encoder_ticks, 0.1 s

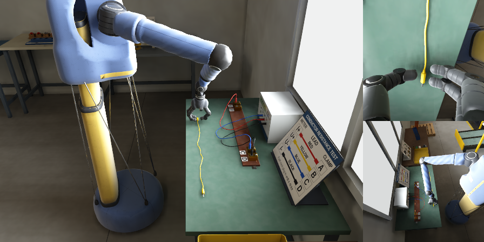R joints 76 35 -121 111 -49 -19 -10, 544 -120 20, -4 15 -99, -98 18 6, 26, tips 0 -25 158, 15 24 160, -15 23 160. Torso joints 926. Base. Camera 100 -1806 1066, 16 84 -52, 98 -21 -3
2918,2451,668,3316,1496,1828,1930,26,0,-25,158,15,24,160,-15,23,160,926,0,0,2048

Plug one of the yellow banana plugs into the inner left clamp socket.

2913,2447,668,3312,1498,1825,1930,26,0,-25,159,15,24,160,-15,23,160,926,0,0,2048
